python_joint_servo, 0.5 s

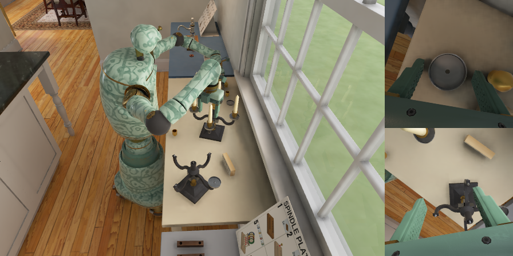R joints 141 64 -99 106 -122 145 -69, 415 -341 338, 0 0 -100, 83 -56 0, 69. L joints 103 55 -116 74 -109 59 -163, 619 444 21, 33 6 -94, 17 -99 0, 71. Torso joints 271. Base. Camera 296 -1188 1023, 4 74 -68, 100 -5 0
right.servo_j([2.463, 1.121, -1.733, 1.852, -2.135, 2.532, -1.201])
right.gripper.move(0.069)
left.servo_j([1.792, 0.963, -2.020, 1.293, -1.899, 1.026, -2.849])
left.gripper.move(0.071)
torso.move(0.271)
base.move(0.000, 0.000, 0.000)

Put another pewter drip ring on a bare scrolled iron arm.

left.servo_j([1.776, 0.955, -2.017, 1.280, -1.896, 1.012, -2.848])
left.gripper.move(0.031)
